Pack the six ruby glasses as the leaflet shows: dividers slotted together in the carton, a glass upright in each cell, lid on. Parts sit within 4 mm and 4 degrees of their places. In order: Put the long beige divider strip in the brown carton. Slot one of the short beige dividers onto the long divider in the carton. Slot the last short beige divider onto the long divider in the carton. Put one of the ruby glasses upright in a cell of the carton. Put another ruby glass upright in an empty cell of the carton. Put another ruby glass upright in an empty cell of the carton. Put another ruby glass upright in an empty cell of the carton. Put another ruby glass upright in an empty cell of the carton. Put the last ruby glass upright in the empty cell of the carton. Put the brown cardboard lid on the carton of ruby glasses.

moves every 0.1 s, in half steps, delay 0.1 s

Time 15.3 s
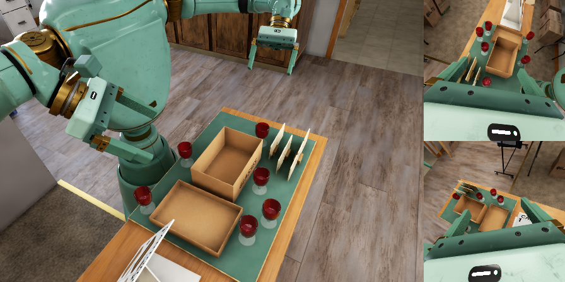C544 R470585342576564506508500400110e369590347 L540613438472564429407500537110e531593543

R502554498e495544495 L500552498e504554499
R500548500e497544493 L498548500e504550501
R498542502e501542494 L500544502e506548501
R498540500e501542494 L500542500e506548501
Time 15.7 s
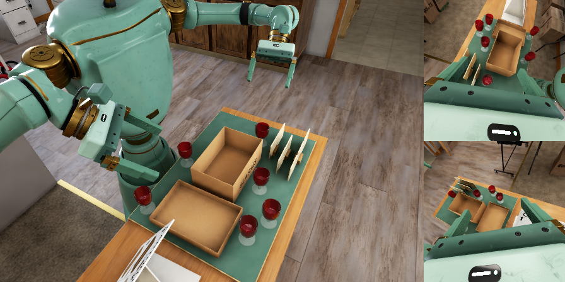C544 R471596341576564506508500400110e369599346 L540623437472565429407500537110e533605542

R500540500e501542494 L500540500e506546501
R500538500e503540492 L500538500e506544501
R500542502e501542492 L498542502e506548501
R498542502e501544492 L498542502e506550501
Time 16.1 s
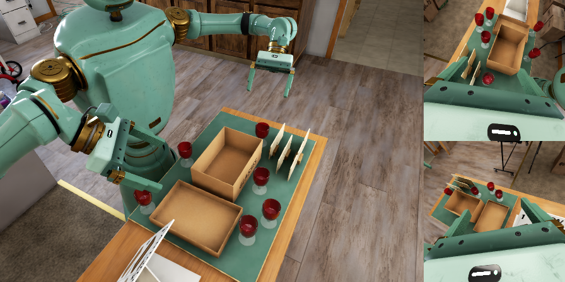C544 R471605341576564506508500400110e369608345 L540633437472565429407499536110e534615543

R498540502e501542492 L500540502e506548501
R498532502e503540492 L500532502e506546499
R497520504e505532493 L498520502e508540499
Re503516494 Le504522499
